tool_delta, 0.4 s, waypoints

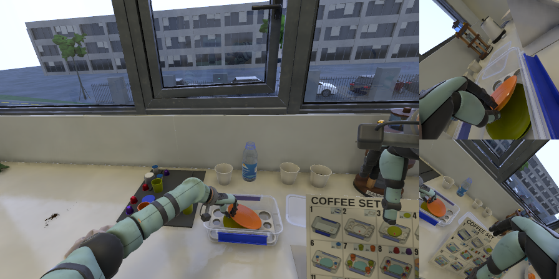R 238 208 230, 0 100 0, 38 0 93, 81, tips 13 -10 103, 18 89 104, 3 90 105. L 50 560 532, 19 98 8, -90 21 -38, 0, tips 13 -30 104, 18 -42 105, 3 -44 104. Base. Camera 1393, -2 43 90, 100 5 0

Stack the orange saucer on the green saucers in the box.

R500500500 L503520533500500500499t502493499i500503499m500501499 B500500500
